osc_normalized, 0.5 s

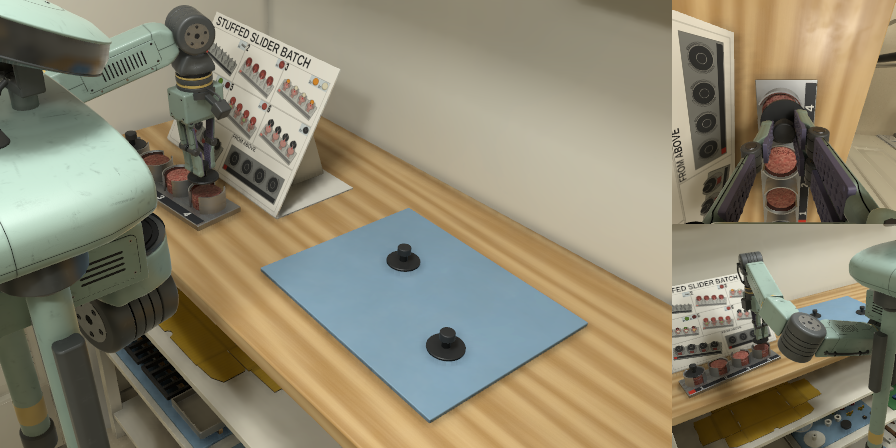R 528 304 108, 0 -1 -100, -99 -10 0, 22. Base. Camera -61 -776 757, 54 64 -54, 77 -64 2

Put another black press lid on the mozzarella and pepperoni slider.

[-0.054, 0.740, -0.012, 0.000, 0.000, 0.000, 0.73, 0.000, 0.000, 0.000]
